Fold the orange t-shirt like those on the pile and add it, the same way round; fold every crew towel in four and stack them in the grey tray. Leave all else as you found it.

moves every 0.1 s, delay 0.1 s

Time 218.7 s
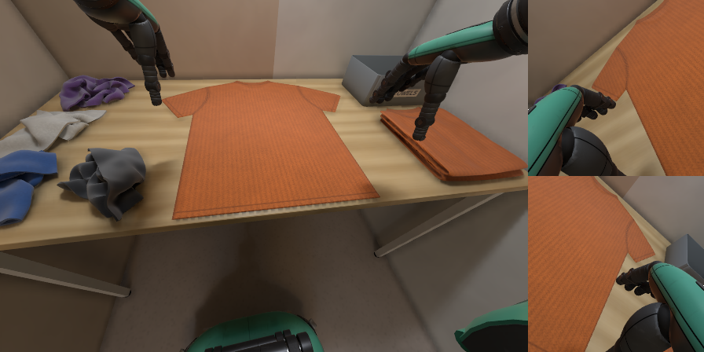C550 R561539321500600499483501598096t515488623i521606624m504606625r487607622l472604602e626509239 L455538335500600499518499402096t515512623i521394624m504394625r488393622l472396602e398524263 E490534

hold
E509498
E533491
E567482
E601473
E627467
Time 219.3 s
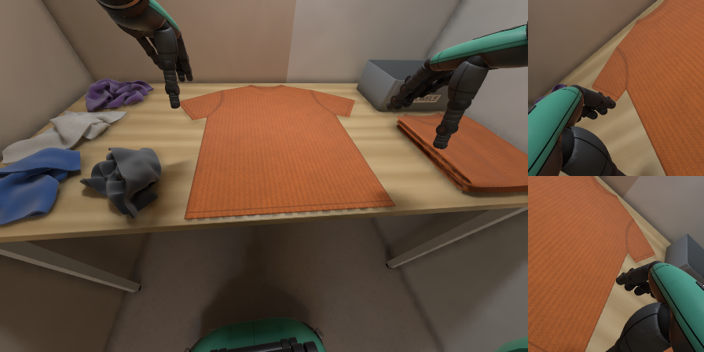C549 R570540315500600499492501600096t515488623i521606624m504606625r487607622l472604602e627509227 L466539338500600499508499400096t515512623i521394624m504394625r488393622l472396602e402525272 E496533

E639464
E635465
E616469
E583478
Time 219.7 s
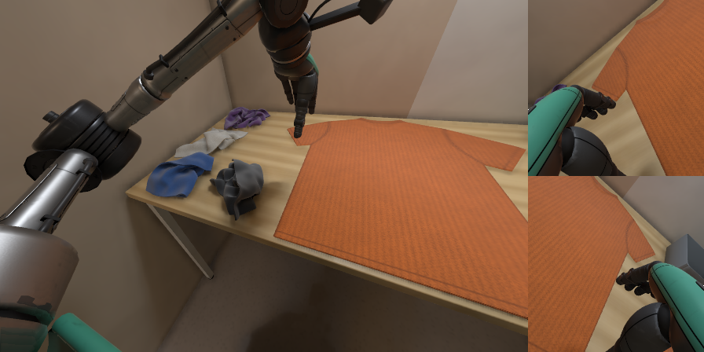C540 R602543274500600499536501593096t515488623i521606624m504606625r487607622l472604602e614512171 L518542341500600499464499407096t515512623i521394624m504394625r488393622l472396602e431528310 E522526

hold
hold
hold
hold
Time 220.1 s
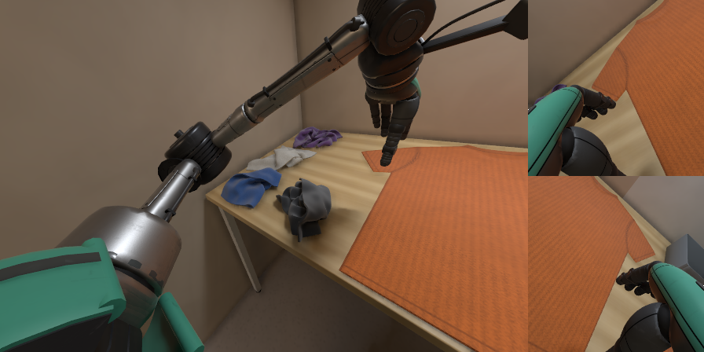C532 R612546236499600500566501575096t515488623i521606624m504606625r487607622l472604602e588516135 L556545328499600499434499425096t515512623i521394624m504394625r488393622l472396602e464531328 E543520

hold
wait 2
E495500
E478500
E451500
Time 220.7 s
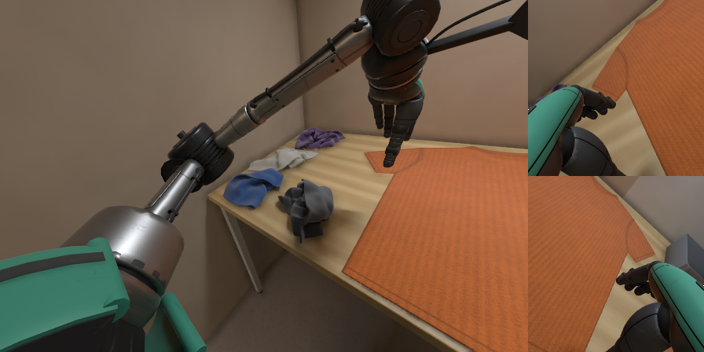C532 R612547237499600500566501575096t515488623i521606624m504606625r487607622l472604602e588516135 L556545328499600499434499425096t515512623i521394624m504394625r488393622l472396602e463531328 E542520

E418500
E387500
E361500
E343500
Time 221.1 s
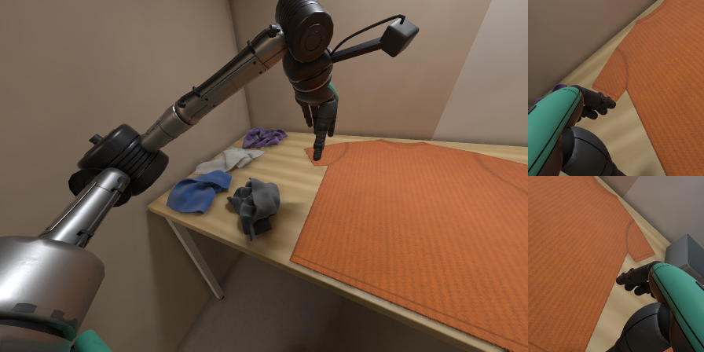C535 R602545272500600499538501592096t515488623i521606624m504606625r487607622l472604602e613515168 L520544340499600499462499407096t515512623i521394624m504394625r488393622l472396602e433530310 E523520

E334500
E334500
E342500
E360500
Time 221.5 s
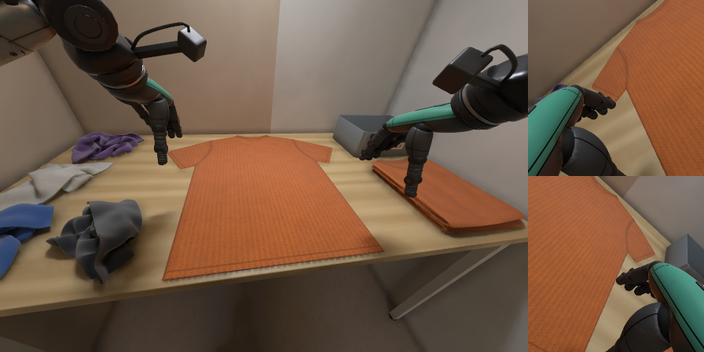C536 R561545319500600499482501598096t515488623i521606624m504606625r487607622l472604602e626514238 L455543332500600499518499402096t515512623i521394624m504394625r488393622l472396602e398529259 E489520

E385500
E417500
E451500
hold
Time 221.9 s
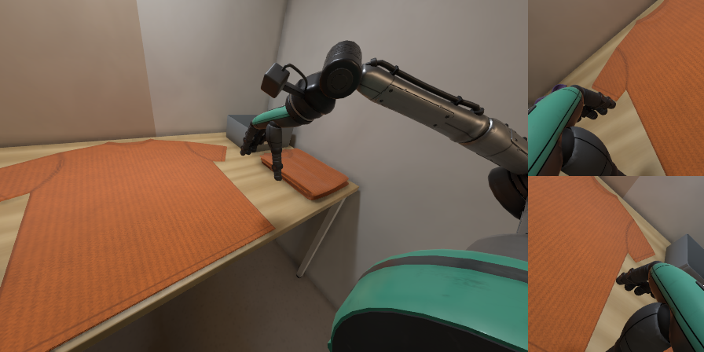C531 R504546337500600499433501575096t515488623i521606624m504606625r487607622l472604602e602515301 L407545292500600499567499426096t515512623i521394624m504394625r488393622l472396602e395531201 E457520

hold
hold
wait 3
E502500
E516501
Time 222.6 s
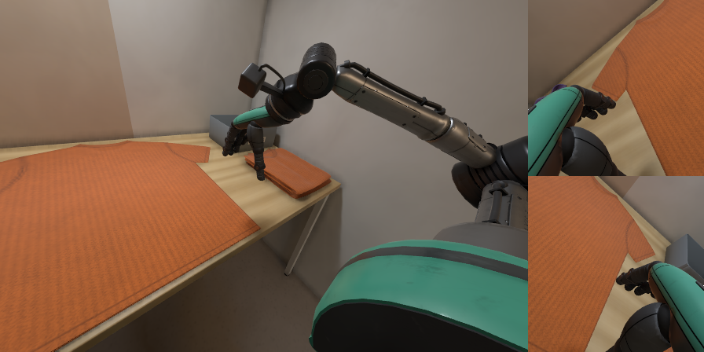C531 R498546337500600499430501571096t515488623i521606624m504606625r487607622l472604602e598516306 L403545287500600499570499429096t515512623i521394624m504394625r488393622l472396602e397531195 E454520

E541501
E574502
E606503
E633505
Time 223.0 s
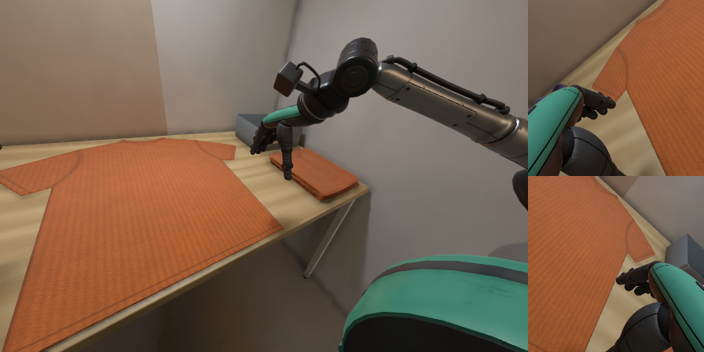C533 R518546335500600499443501582096t515488623i521606624m504606625r487607622l472604602e611515287 L416544304500600499557499418096t515512623i521394624m504394625r488393622l472396602e393530214 E464520

E652506
E662506
E662505
E653505
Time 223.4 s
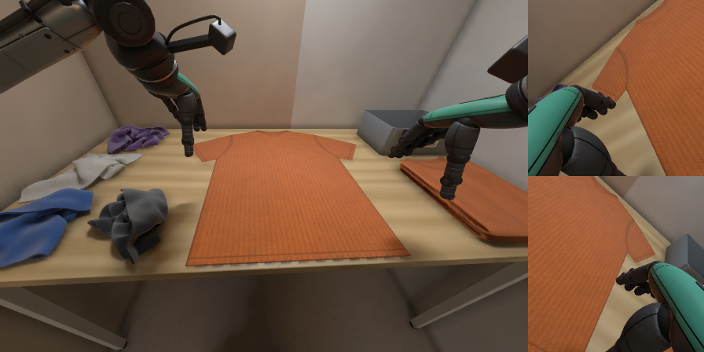C538 R577544307500600499500501600096t515488623i521606624m504606625r487607622l472604602e626513215 L475543339500600499500499400096t515512623i521394624m504394625r488393622l472396602e405529278 E500522

E634504
E607504
E574503
hold
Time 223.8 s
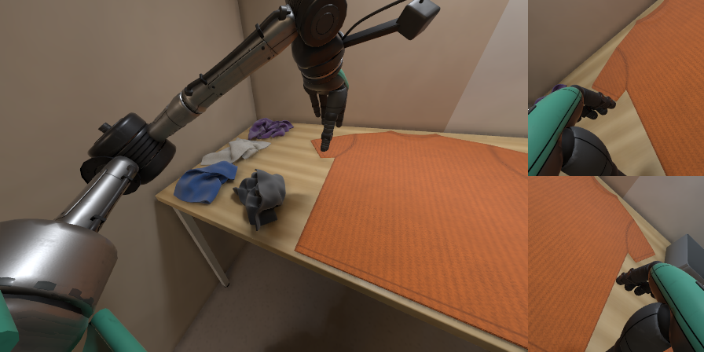C536 R606545262500600500547501588096t515488623i521606624m504606625r487607622l472604602e607514158 L531543338499600499453499412096t515512623i521394624m504394625r488393622l472396602e441529317 E529523

hold
hold
hold
hold
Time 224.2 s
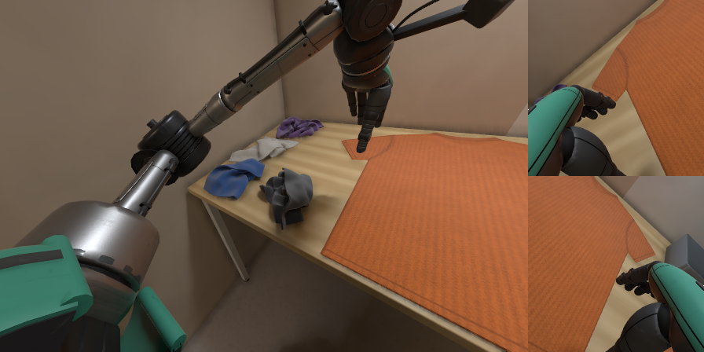C535 R610545247500600500559501581096t515488623i521606624m504606625r487607622l472604602e596514144 L546544333499600499441499419096t515512623i521394624m504394625r488393622l472396602e455530325 E537523

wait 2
R500498500 L500498500
R499494499e501498500 L499493499e502500499
R499487499e502493499 L499486499e503498497
R499481498501500499500e501484498 L499480498501500499500e503492494
R499477498e499475497 L499476498e502485492
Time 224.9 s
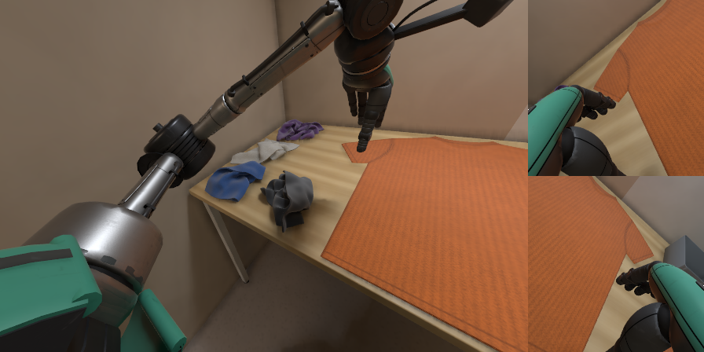C535 R611544247500600500559501581096t515488623i521606624m504606625r487607622l472604602e597515144 L547543333499600499441499419096t515512623i521394624m504394625r488393622l472396602e456531325 E537523

R499473499e497469498 L498473499e503481491
R499471500e496466499 L499473500e504481492
R500474501e496468498 L500476500e504482492
R500478500e496469497 L500478500e502481492
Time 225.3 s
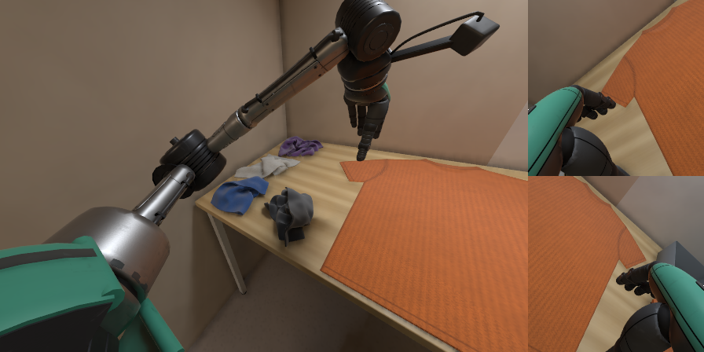C532 R615546252500600500560500580096t515488623i521606624m504606625r487607622l472604602e599517148 L551544338500600500440500420096t515512623i521394624m504394625r488393622l472396602e462538328 E537523

R500477500e495468497 L500477499e501479492
R500478500e495469498 L500478500e501480493
R500480500e496472498 L500480500e501482493
R500480500e496472498 L500481501e501482493
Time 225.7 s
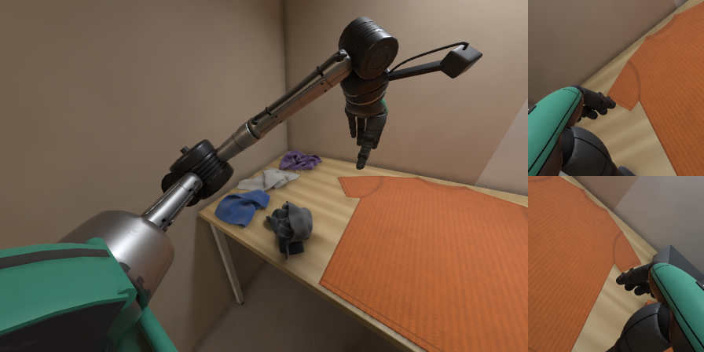C530 R618548255500600500560500580096t515488623i521606624m504606625r487607622l472604602e600515152 L555546342500600500440500420096t515512623i521394624m504394625r488393622l472396602e466541329 E537523

R500478500e496471498 L500478500e501480493
R500479500e497471499 L500480500e501481493
R500478500e497470500 L500478500e502480493
R500476500e496469500 L500478500e502479493
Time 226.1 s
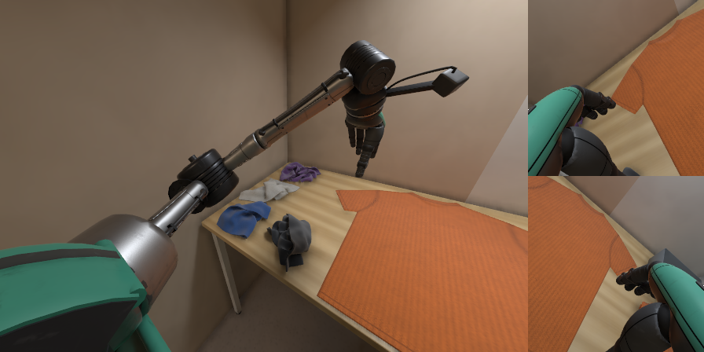C528 R621550259500600500560500580096t515488623i521606624m504606625r487607622l472604602e601514154 L558549346500600500440500420096t515512623i521394624m504394625r488393622l472396602e470544330 E537523

R500478501e497471500 L500479500e502480493
R500479501e497472500 L500479501500500501500e502481494
R501479501e497473500 L500479501e503482494
R501480500e498475500 L500480500e503483494
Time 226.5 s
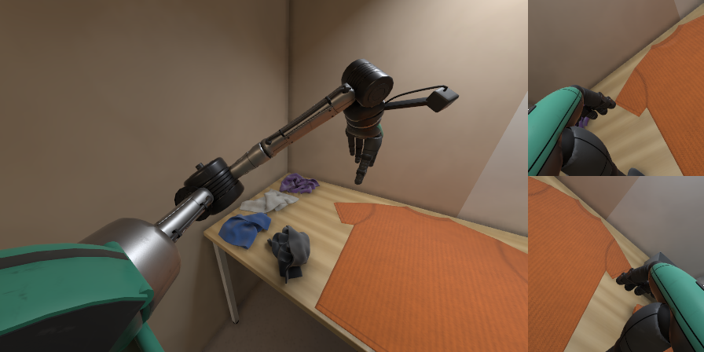C527 R623552262500600500560500580096t515488623i521606624m504606625r487607622l472604602e602512158 L561550349500600500439500420096t515512623i521394624m504394625r488393622l472396602e473547331 E537523

R500481500500500501500e499475500 L500482500e502484494
R500483500e499475500 L500484500e502485494
R500488500e499480501 L500489501499500500500e503491495
R500494501e500489501 L500494501e504498496
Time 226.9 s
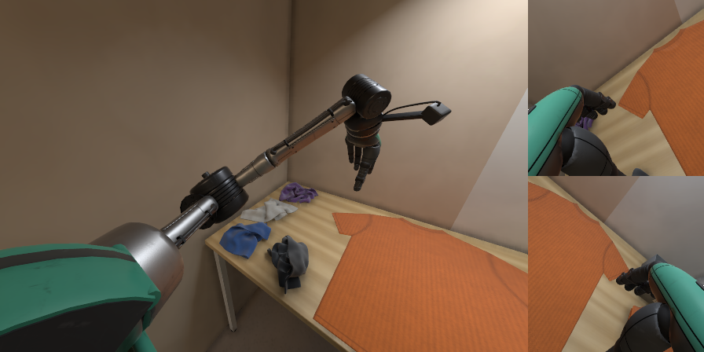C525 R625554265499600500560500580096t515488623i521606624m504606625r487607622l472604602e603512160 L563553352499600500439500420096t515512623i521394624m504394625r488393622l472396602e476550331 E537523

Re501498501 L500499501e504503498
L501500500
hold
R500498499
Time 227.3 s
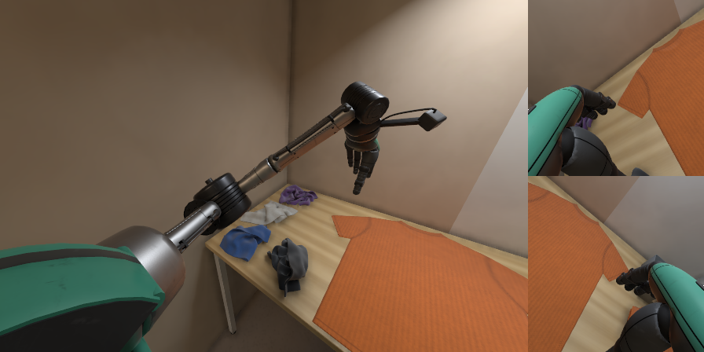C525 R626556266499600500560500580096t515488623i521606624m504606625r487607622l472604602e603511161 L564555352499600499439499420096t515512623i521394624m504394625r488393622l472396602e477552330 E537523

hold
E492502
E471510
E438521
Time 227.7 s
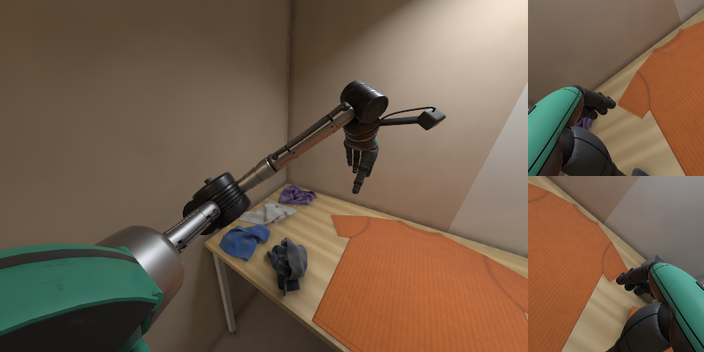C525 R625555267499600500559500580096t515488623i521606624m504606625r487607622l472604602e604511162 L562554353499600499440499420096t515512623i521394624m504394625r488393622l472396602e476552330 E537523

E404534
E376544
E360549
E358550
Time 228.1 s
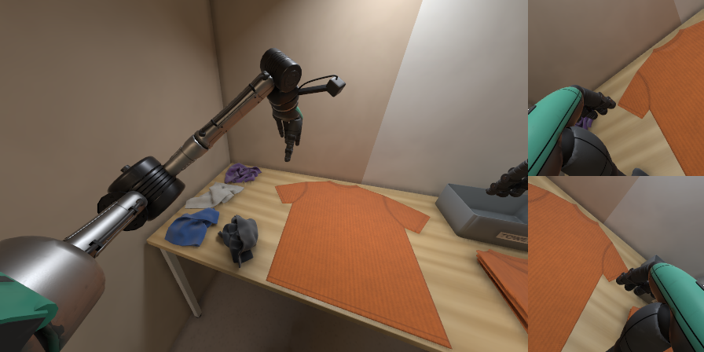C533 R601552312499600500525500597096t515488623i521606624m504606625r487607622l472604602e621507206 L510551367500600499475499403096t515512623i521394624m504394625r488393622l472396602e439548313 E514531

E370545
E397536
E433523
R500499500
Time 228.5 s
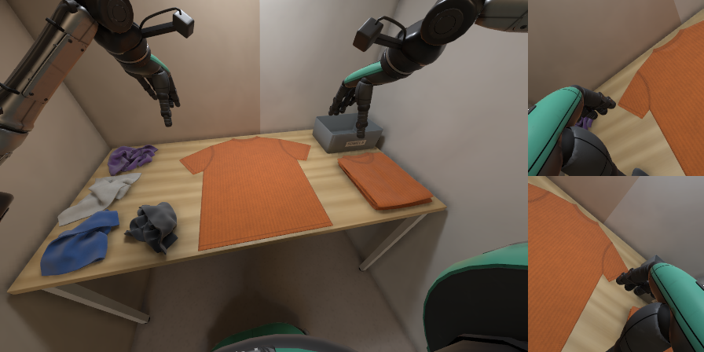C544 R545548352500600500473500596096t515488623i521606624m504606625r487607622l472604602e615503270 L439547355500600499527499404096t515512623i521394624m504394625r488393622l472396602e404544272 E484541

hold
hold
hold
hold
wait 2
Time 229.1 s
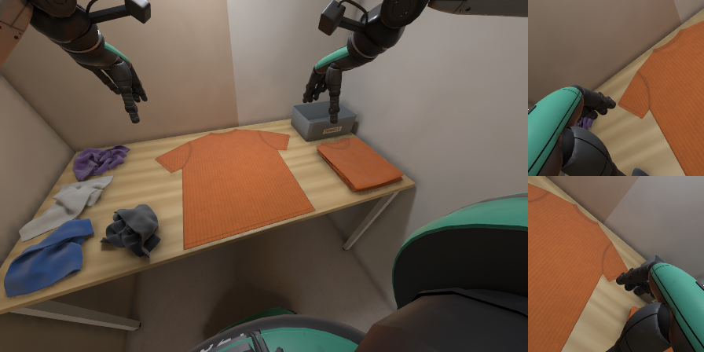C545 R535547355500600500465500594096t515488623i521606624m504606625r487607622l472604602e611503280 L429546349500600499534499406096t515512623i521394624m504394625r488393622l472396602e401544265 E480543

B504496500
B511488499
B519478498
R503503506499500500500 B527470497
B533464497
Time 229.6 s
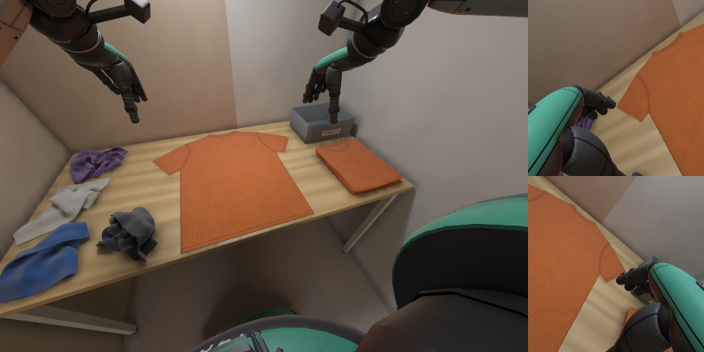C545 R535546355500600500465500594096t515488623i521606624m504606625r487607622l472604602e613503282 L429546350501600500534500406096t515512623i521394624m504394625r487393622l472396602e402544267 E480543

B536461496
B536461496
B533464497
B528469498
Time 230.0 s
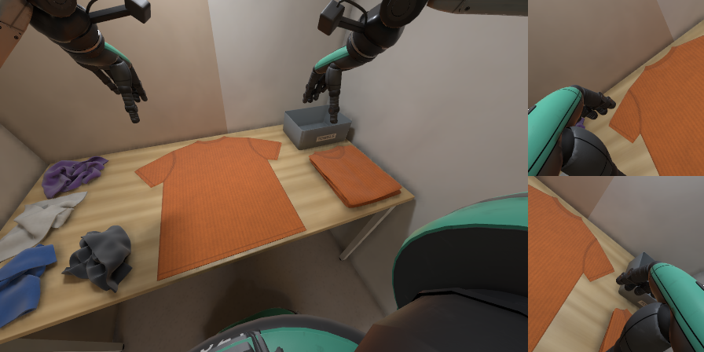C545 R535548355500600499466501594096t515488623i521606624m504606625r487607622l472604602e611502279 L429546349500600499534499406096t515512623i521394624m504394625r488393622l472396602e401544264 E480543

B521477498
B512487498
hold
hold
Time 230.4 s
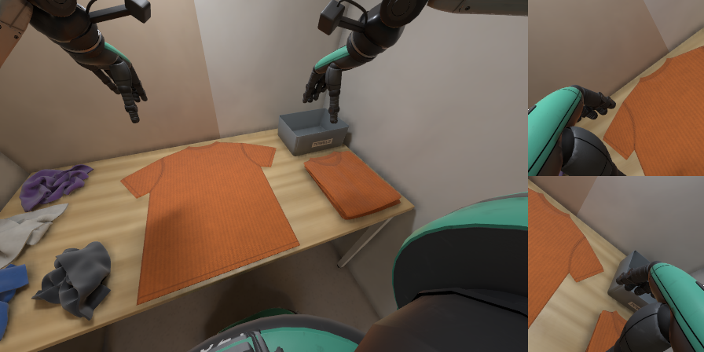C546 R535548355500600499465501594096t515488623i521606624m504606625r487607622l472604602e610502278 L429546349500600499534499406096t515512623i521394624m504394625r488393622l472396602e400543263 E480543

hold
hold
hold
hold
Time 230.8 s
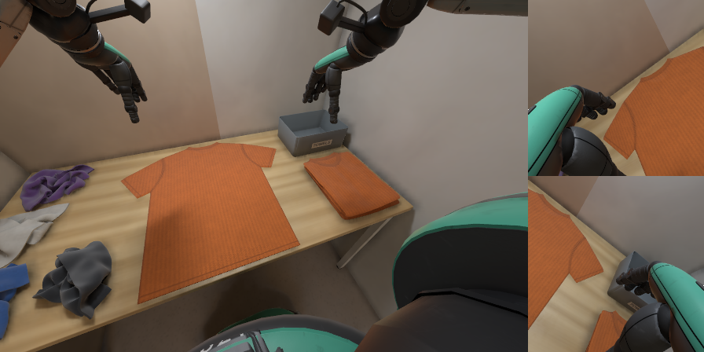C545 R535547355500600500465500594096t515488623i521606624m504606625r487607622l472604602e612502281 L429546350500600499534499406096t515512623i521394624m504394625r488393622l472396602e401544266 E480543

hold
hold
hold
hold
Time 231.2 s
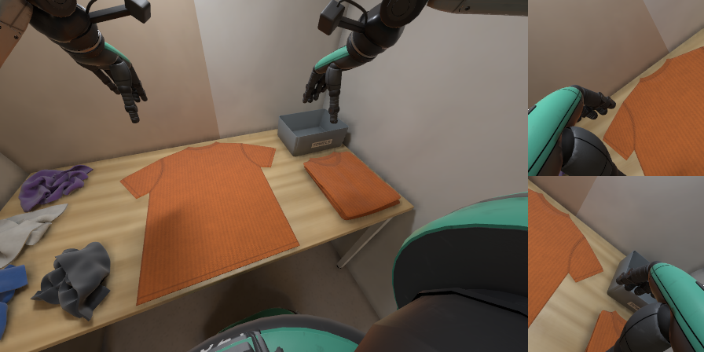C545 R535547355500600499465501594096t515488623i521606624m504606625r487607622l472604602e611502280 L429546349500600499534499406096t515512623i521394624m504394625r488393622l472396602e401544265 E480543

hold
R500504501e500504501 L500504501e502506502
R500510501e500511502 L500510501e503516504
R500516500e501520503 L500518500e504525506
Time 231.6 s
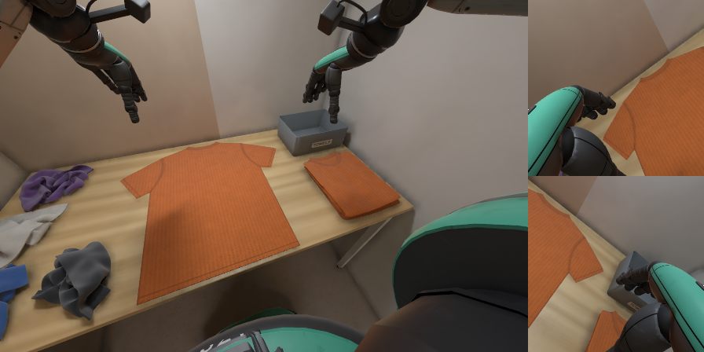C545 R535547355500600499465501594096t515488623i521606624m504606625r487607622l472604602e611503280 L429546349500600499534499406096t515512623i521394624m504394625r488393622l472396602e401544265 E480543

R500521500e502526503 L499523500499500500500e503530506
R499526501e502529504 L500527501e502533506
R500528501499500500500e502531505 L500528501e502534506
R500525500e501530505 L500525500e501531506
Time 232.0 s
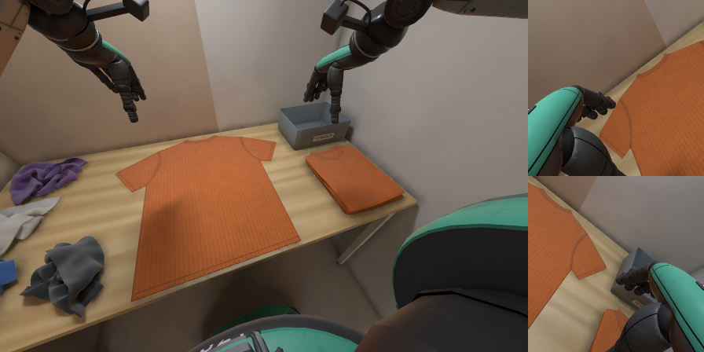C546 R536548354500600499466501594096t515488623i521606624m504606625r487607622l472604602e613506279 L429547348500600499534499406096t515512623i521394624m504394625r488393622l472396602e403549265 E480543

R500521500e502529504 L500521500e500528506
R500521500e501529504 L500521500e500527506
R500522500e502530504 L500521500e500528507
R500522500e502531504 L500522500e500529507
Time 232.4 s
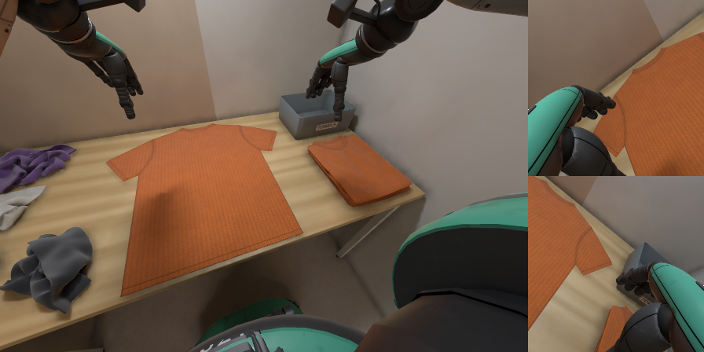C548 R537548350500600498466501594096t515488623i521606624m504606625r487607622l472604602e615506277 L431547344500600498534498406096t515512623i521394624m504394625r488393622l472396602e405550264 E480543

R500522500e502532505 L500522500e500529507
R500521500e501532505 L500521500e500528507
R500521499e501532505 L500520500e500527508
R500521499e501534506 L500521499e501529508
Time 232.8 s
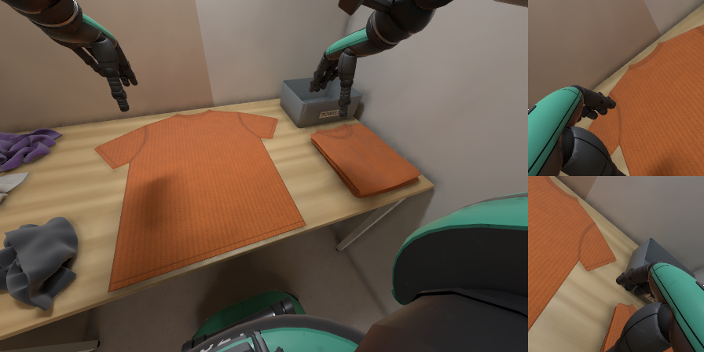C550 R539547346500600498466501594096t515488623i521606624m504606625r487607622l472604602e617509275 L432546341500600499534499406096t515512623i521394624m504394625r488393622l472396602e406551263 E480543

R500521500e501534507 L500521500e501528508
R500519500e501533506 L501520500e501527508
R500519499e501535507 L501519499e501527509
R501517498e501536507 L500516499e498524509
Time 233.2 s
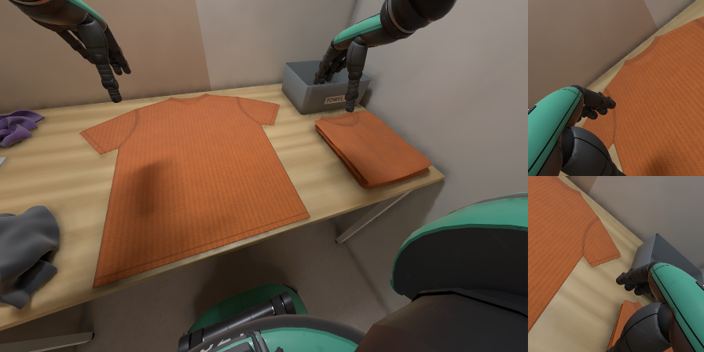C553 R541545342500600498466501594096t515488623i521606624m504606625r487607622l472604602e619512273 L434544337500600499534499406096t515512623i521394624m504394625r488393622l472396602e408552262 E480543

R501513499e500534507 L500512499e495518509
R500506499501500500500e500521504 L500504499e494507506
R500500499 L501499498
L501497498501500500500
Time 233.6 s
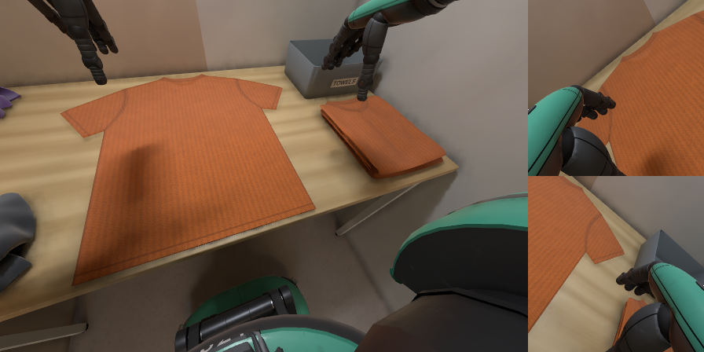C555 R543540337500600499466501594096t515488623i521606624m504606625r487607622l472604602e621515271 L436539332500600498534498406096t515512623i521394624m504394625r488393622l472396602e408549261 E480543

R501500498
hold
hold
E509497
